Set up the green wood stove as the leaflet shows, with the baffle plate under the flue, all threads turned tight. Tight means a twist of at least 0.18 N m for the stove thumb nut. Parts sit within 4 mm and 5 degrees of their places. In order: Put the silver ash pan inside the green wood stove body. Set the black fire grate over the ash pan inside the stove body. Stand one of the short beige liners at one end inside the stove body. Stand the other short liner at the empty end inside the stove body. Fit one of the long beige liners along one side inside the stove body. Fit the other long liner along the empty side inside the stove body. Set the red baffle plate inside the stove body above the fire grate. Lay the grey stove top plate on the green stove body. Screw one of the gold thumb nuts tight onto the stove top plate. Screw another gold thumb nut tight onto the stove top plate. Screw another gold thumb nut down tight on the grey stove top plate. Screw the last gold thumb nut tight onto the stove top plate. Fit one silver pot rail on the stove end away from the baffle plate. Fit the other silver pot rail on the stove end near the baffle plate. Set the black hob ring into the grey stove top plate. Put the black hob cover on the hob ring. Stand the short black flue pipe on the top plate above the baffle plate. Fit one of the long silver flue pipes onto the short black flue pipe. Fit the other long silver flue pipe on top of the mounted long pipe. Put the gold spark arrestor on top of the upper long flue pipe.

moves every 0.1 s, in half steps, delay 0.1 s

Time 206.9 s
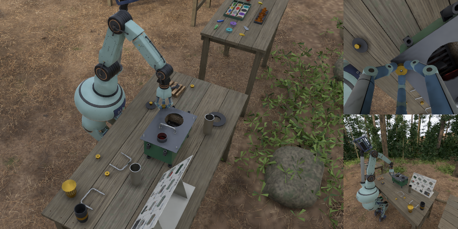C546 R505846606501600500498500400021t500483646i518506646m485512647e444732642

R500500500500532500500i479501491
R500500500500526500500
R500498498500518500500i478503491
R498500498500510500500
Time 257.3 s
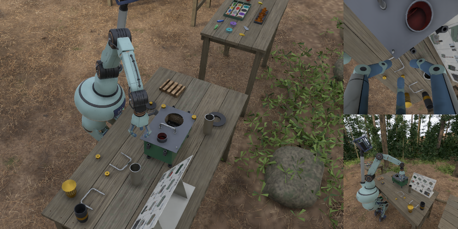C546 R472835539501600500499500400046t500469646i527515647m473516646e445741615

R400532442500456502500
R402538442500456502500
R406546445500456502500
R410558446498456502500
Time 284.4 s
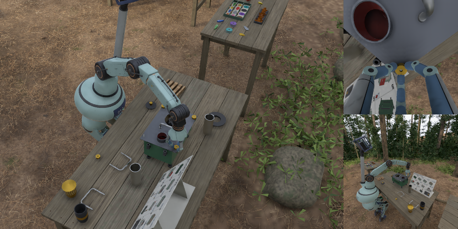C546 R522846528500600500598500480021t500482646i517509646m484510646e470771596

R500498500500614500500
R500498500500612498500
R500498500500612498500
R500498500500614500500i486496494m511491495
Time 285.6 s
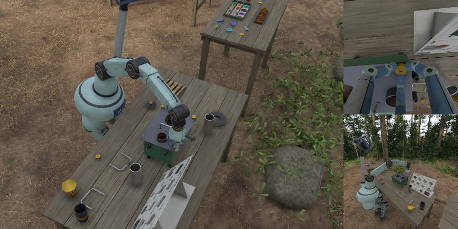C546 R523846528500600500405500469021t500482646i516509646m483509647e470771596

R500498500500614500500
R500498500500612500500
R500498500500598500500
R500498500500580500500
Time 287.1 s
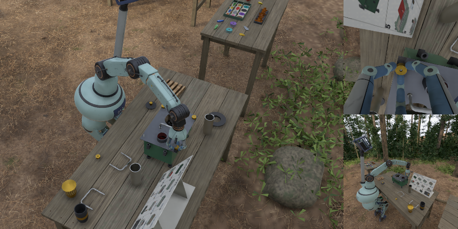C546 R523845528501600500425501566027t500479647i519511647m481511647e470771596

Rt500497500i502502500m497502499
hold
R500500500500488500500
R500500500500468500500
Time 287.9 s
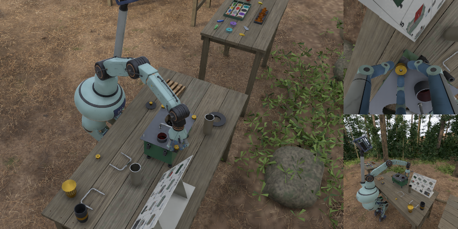C546 R523845528501600500404501528035t500475646i522513647m477513646e470771596

R500500502500390500500
R500500500500390500500
R500500500500390500500
R500500500500392500500
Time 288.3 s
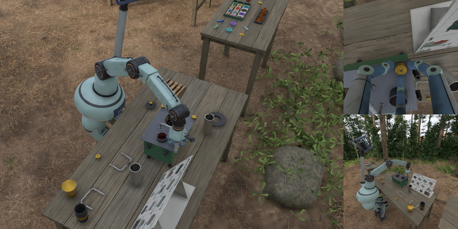C546 R523845528500600500419500441035t500475646i522513647m477513646e470771596

R500500500500392500500
R498500500500392500500
R498502500500390500500
R500500500500390500500
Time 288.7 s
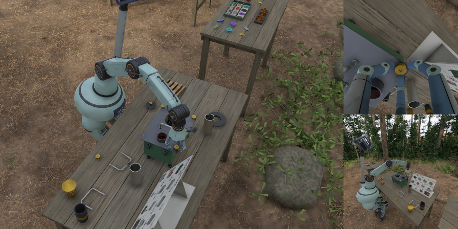C546 R523845528500600500477500403035t500475646i522513647m477513646e470771596

R500500500500392500500
R500500500500392500500
R498500500500392500500
R500500500500390500500
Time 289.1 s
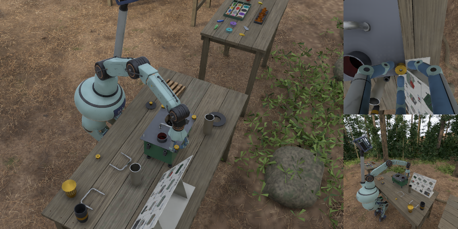C546 R522845528500600500563500422035t500475646i522513647m477513646e470771596

R500500500500392500500
R500500500500390500500
R500500500500390502500
R500500500500392502500
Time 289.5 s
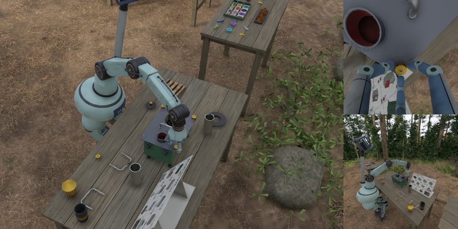C546 R522845528500600500600500492035t500475646i522513647m477513646e470771596

R500500500500402500500
R500500498500426500500
R500500498500452500500
R500500500500480500500
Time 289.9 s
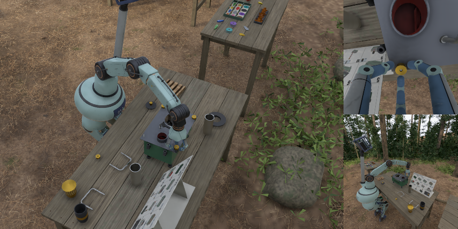C546 R522845528499600500584501554035t500475646i522513647m477513646e470771596

hold
hold
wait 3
R500502500
hold
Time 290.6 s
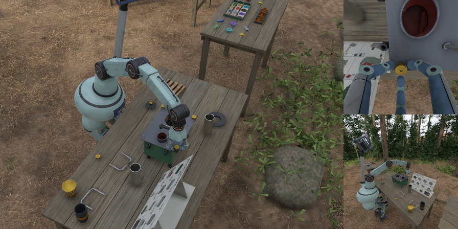C546 R522845528500600500582500558035t500475646i522513647m477513646e470771596

hold
hold
Rt500505500i496497500m504498500
hold
Rt500505500i496497500
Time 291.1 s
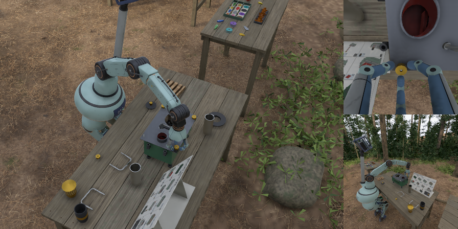C546 R522846528500600500582500557029t500478646i520511647m480512646e470771596

Rt500505500i495497500m504498500
Rt500505500i495498500m504498500
Rt500500501i499500500m504498500
R500502500t500503499i495498498m503498499
Rt500508496i489494494m509494495
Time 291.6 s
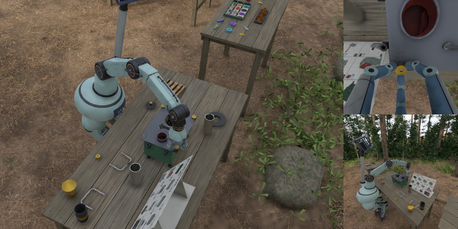C546 R522846528500600500582500557024t500481647i518510647m482511647e470771596

Rt500510495i487492493m511493494
hold
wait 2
R500500500500512500500
R500500500500532500500
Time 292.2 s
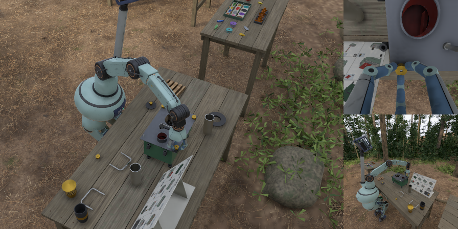C546 R522846528500600500582500557022t500482646i517509646m483510646e470771596

R500500500500560500500
R500500500500588500500
R500500500500604500500
R500500500500610500500t500509496i486495494
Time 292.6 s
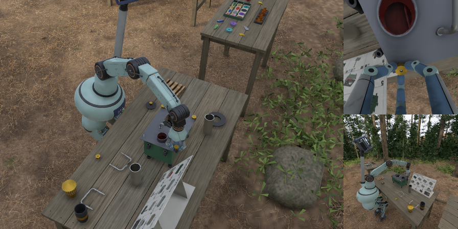C546 R522846528499600500598501519022t500482646i517508646m483510646e470771596

R500500500500608500500t500510495i484494492m512492493
R500498500500610500500t500512494i483493491m514491492
R500498500500608500500i482492491
R502500500500608500500
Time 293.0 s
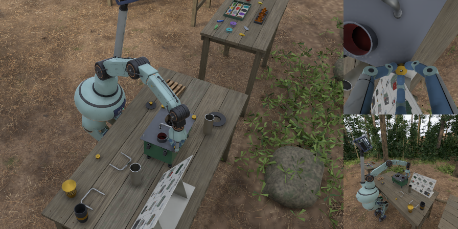C546 R522846528499600500582501442021t500483646i517509646m483510646e470771596

R500498500500608500500
R500498498500610500500
R500498498498606500500
R500498500498610500500
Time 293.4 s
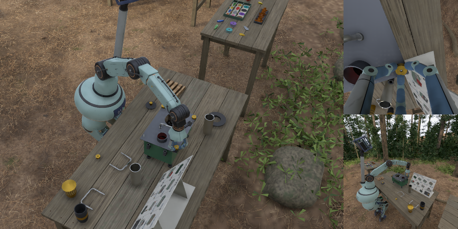C546 R523846528500600501515501401021t500482646i517508646m483510646e470771596

R500498500500608500500i482494491
R500498498500608500500
R498498498500608500500
R498498500500610500500
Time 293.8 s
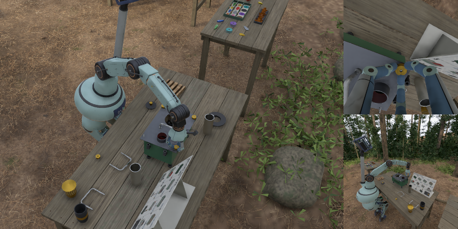C546 R523846528500600500431500427021t500482646i517508646m484510646e470771596

R500498500500604500500
R500498500500592500500i481496491m512488492
R498498500500578500500i480498491m511486492
R498498500498566500500i480500491m510484492
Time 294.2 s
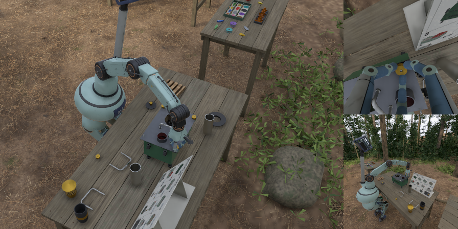C546 R523846528500600500401501484021t500483646i518505646m486514645e470771596

R498498500498550500500
R500498502500538500500t500513494i480502492m508482492
R500498502500526500500i481503493m508480492
hold
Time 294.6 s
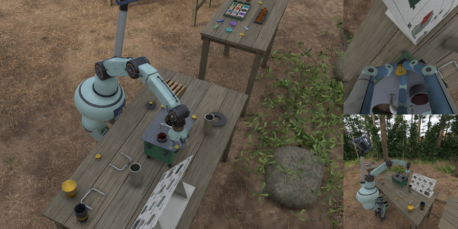C546 R523846528501600499403501526020t500483646i516504645m487515645e470770596

Ri481504493m507478492
hold
Rt501513494i481505493
Rt500507497i492500497m505490496
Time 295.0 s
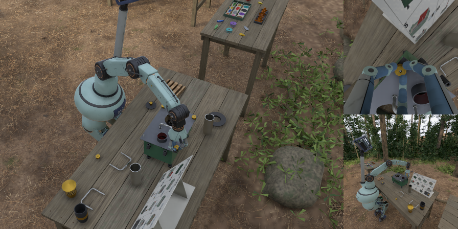C546 R523846528501600499404501528020t500482646i516505645m486514646e470770597

Rt500501500i500499500m501500500
Rt500498500i502501500m498501500
Rt500496500i503503500m496502500
Rt500494499i504506500m493500500
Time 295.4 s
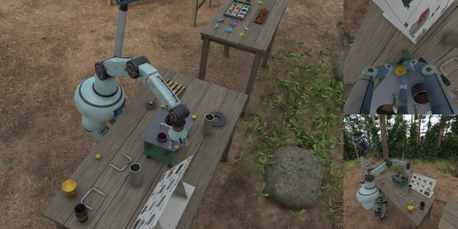C546 R523846528501600499404501528024t500480647i519504646m486516646e470770597

Rt500494500i504507501m493499501
Rt500496500i503507501m495497501
Ri501504501
R500500500500488500500i500502500m499498500
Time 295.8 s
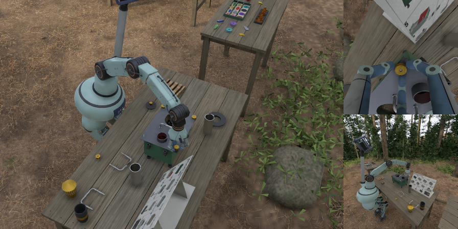C546 R523846528501600499404501528034t500475646i522511646m479515646e470770597

R500500500500468500500
R500500500500442500500
R500500500500416500500
R500500500500414500500
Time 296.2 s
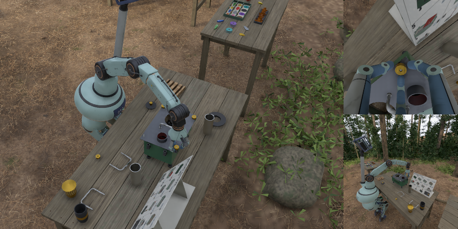C546 R523846528501600499400501504035t500474646i522513646m478513646e470770597

R500500500500430500500
R500500500500454500500
R500500500500480500500
hold
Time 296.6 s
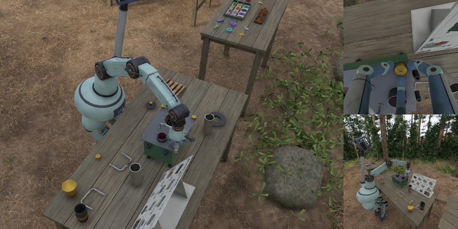C546 R523846528501600500412501453035t500474646i522513646m478513646e470770597

hold
R500502500t500504500i496498500m504497500
hold
R500502500t500504500i496498500
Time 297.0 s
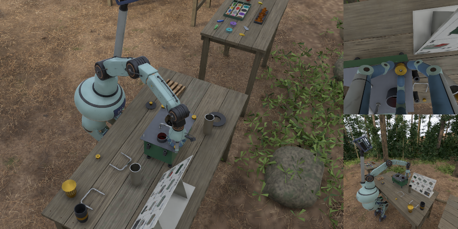C546 R523846528501600500412501453030t500477646i520511647m481511647e470770597

R500502500500502500500t500504500i496498500m504497500
R500500500500510500500t500504500i496498500m504498500
R502500500500520500500t500504500i496498500m501500500
R502500500500532500500t500502499i497498498m504498498
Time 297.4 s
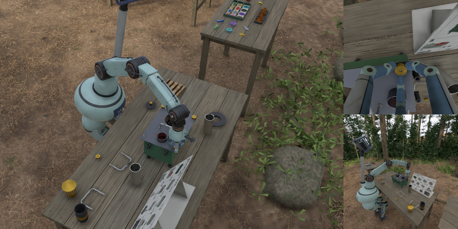C546 R523846528501600500410501457025t500480647i518510647m483510647e470770597

R500500500500540500500t500506497i490495495m510493495
R500500500500536500500t500508496i488494493m513491493
R500498500500528500500m511491494
R500498500500514500500t500507497i488497495
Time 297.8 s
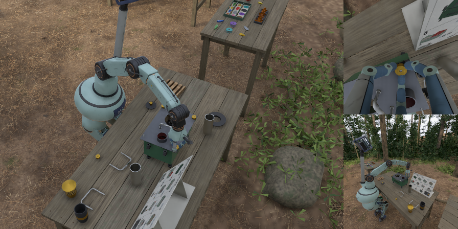C546 R523846528501600500401501484022t500482646i517507646m485511646e470770597

Rt500508496i486497494m511489493
Rt500509496i484496493m512488492
Rt500511495i482496492m513487491
hold
Rm513486491
hold
R502496500
Ri482497492
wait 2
R500496500500508500500
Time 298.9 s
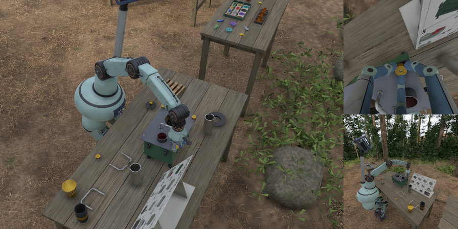C546 R523846528501600500401501485021t500482646i517508646m485511646e470771597

R500496500500518500500i482497491m513485491
R500496500500528500500
R500496500500534500500
R500498500500530500500i481498492m512484491
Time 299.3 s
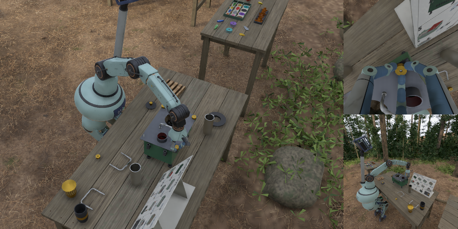C546 R523846528501600500400501500021t500482646i517508646m485511646e470771597

R500498500500522500500
R500498500500512500500i480500492m510482491
hold
hold
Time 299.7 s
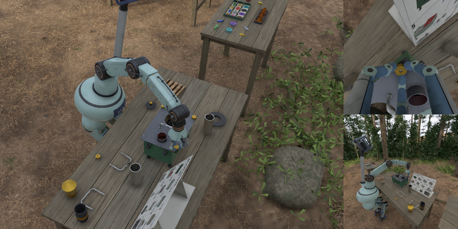C546 R523846528501600500401501513021t500482646i516507646m485512646e470771596

R502498502500502500500i481502492m510480491
hold
Rt500508496i487498494m510487493
Rt500503499i495500498m503495498
Rt500499500i501500500m499501500
Rt500497500i502502500m497501500
R500498502t500495500i503503500m495501500
Rt500488500i509508500m489503500
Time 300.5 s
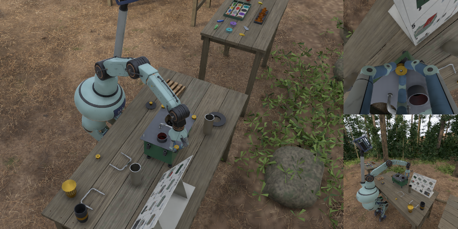C546 R523846528501600500401501513026t500480646i519508646m483514646e470771596

Rt500490501i510509500m490502500
Ri507506500m493501500
Ri502502500
hold
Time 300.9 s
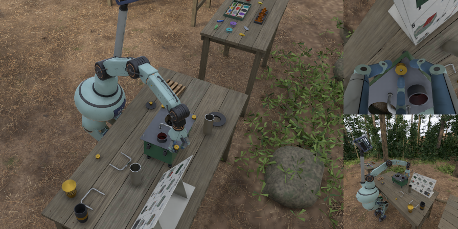C546 R523846528501600500401501513046t500469647i527515646m473516646e470770597

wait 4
R500496500
R500486500
R496472497500498500500
R473460489500486500500
R444454482500472500500
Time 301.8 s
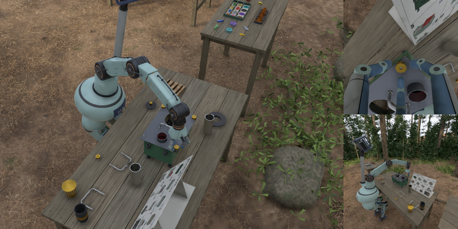C546 R522843528501600500401501513046t500469647i527515646m473516646e470770597

R415476475500462500500
R398504468500456500500
R388520468500452502500
R387526472500452502500
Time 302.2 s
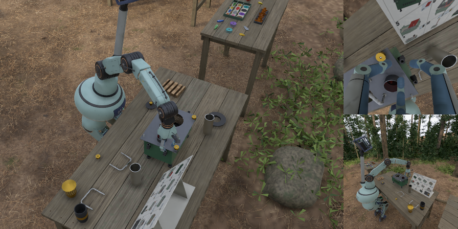C546 R506838523501600500401501487046t500469647i527515646m473516646e461763597

R390530479500454500500
R387530484500452500500
R388530493500450502500
R386530501500450502500
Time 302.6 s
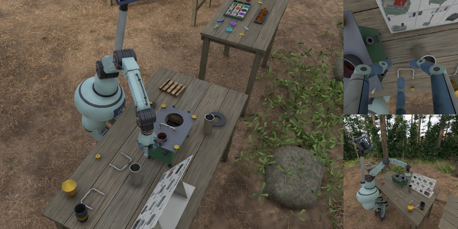C546 R482844518501600500412501453046t500469647i527515646m473516646e452757596

R388530511500450502500
R389530521500450502500
R391530530500450502500
R394528536500452502500
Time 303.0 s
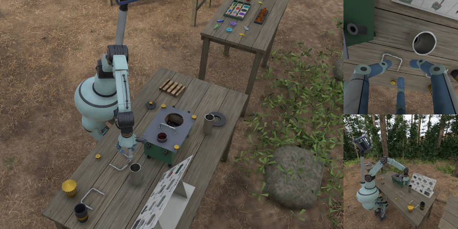C546 R457851520501600500436500424046t500469647i527515646m473516646e443752598

R397528543502452502500
R398530551502452502500
R399532556500452500500
R403534558500454500500
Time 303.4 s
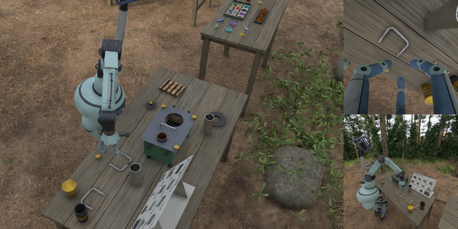C546 R434857529500600500466500406046t500469647i527515646m473516646e435747601

R411544558502468502500
R424554550502482502500
R449558534
R479550515
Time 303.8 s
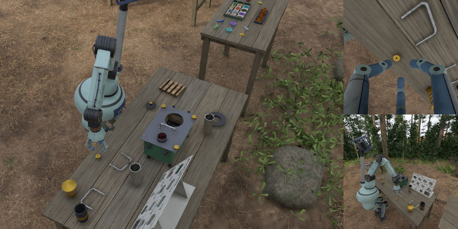C546 R413868542501600500491500400046t500469647i527515646m473516646e428745601

R495532503
R500518500
hold
hold
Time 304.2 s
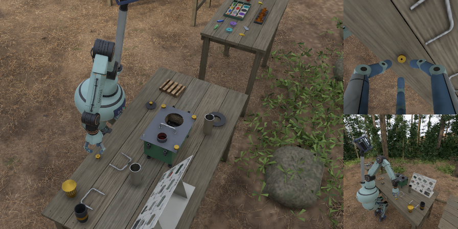C546 R412875543500600500491500400046t500469647i527515646m473516646e427747598

hold
R502516498
R502534498
R500546498
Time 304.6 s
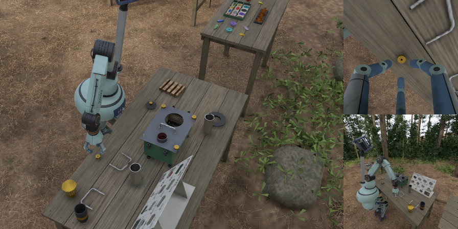C546 R412876543500600500491500400046t500469647i527515646m473516646e427748597

R500550500
R500546500498500500500
R500536500
R500524500
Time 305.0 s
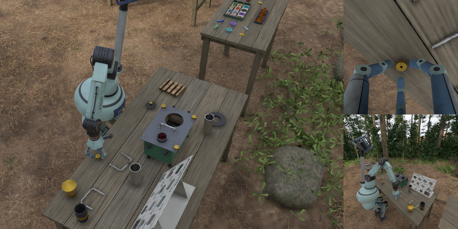C546 R412886542500600500491500400046t500469647i527515646m473516646e427753591

R500514500
R502506500
hold
hold
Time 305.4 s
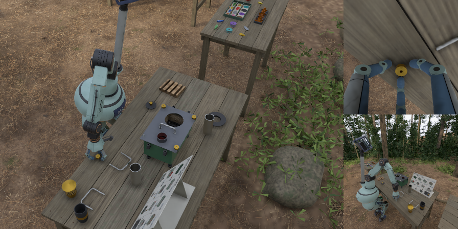C546 R412890542500600500491500400046t500469647i527515646m473516646e427755589

hold
hold
hold
R498502500
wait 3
Rt500505500i496498500m504497500
hold
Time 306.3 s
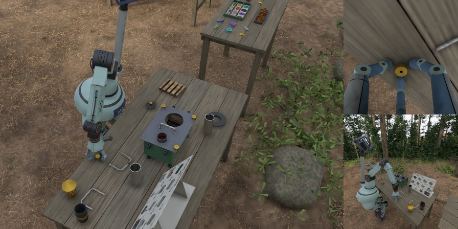C546 R412890542500600500491500400046t500469647i527515646m473516646e427756589

Rt500506500
Rt500505500i496498500m504498500
Rt500505500m504498500
Rt500505500i497498500m504498500
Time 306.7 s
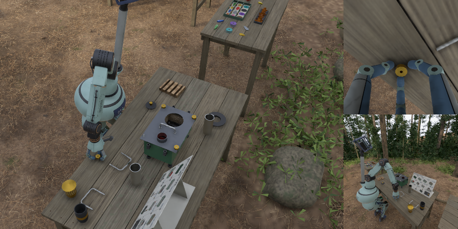C546 R412890542500600500491500400035t500475647i523513646m477513646e427756589

Rt500505500i496498500m504498500
Rt500505500m504498500
Rt500505500i496498500m504498500
Rt500501500m504497500
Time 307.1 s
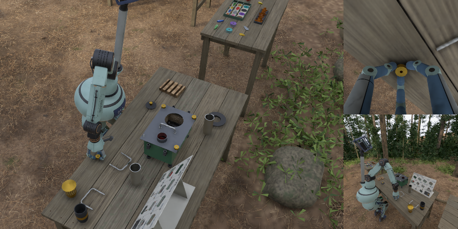C546 R412890542500600500491500400025t500481647i519511646m482511647e427756589

Rt500503499i498499499m503498499
Rt500507497i493496497m508495496
Rt500511495i488493494m512493493
Rt500512494i487492493m513492492
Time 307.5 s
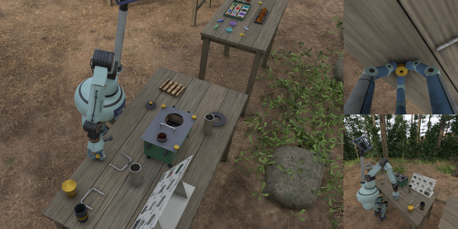C546 R412890542500600500491500400022t500483647i518510646m484510647e427756589

R500492500
R500480500t500510495
R502464500500488500500
R506448501500466500500i487493494
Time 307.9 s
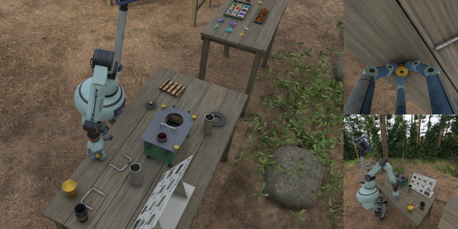C546 R412888542500600499491499400021t500484646i518510646m484510646e427754590

R512440502500448500500
R518442503502438500500
R526446502502432500500
R532452502500430500500
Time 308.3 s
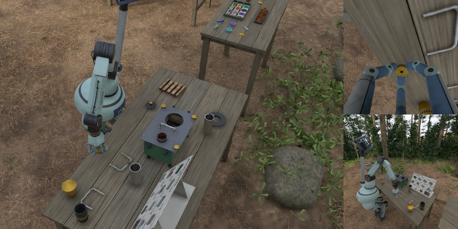C546 R415876543500600500526500403021t500484646i518510646m484510646e428748598

R536456502500432500500
R538458505500432500500
R542460503502430500500
R542464503502432500500
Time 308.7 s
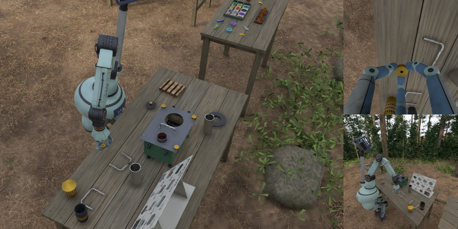C546 R423865544500600500575500434021t500484646i518510646m484510646e433742607

R544466504500432500500
R544466504500430500500i487494493m511491494
R546468504500430500500
R546470504500432500500
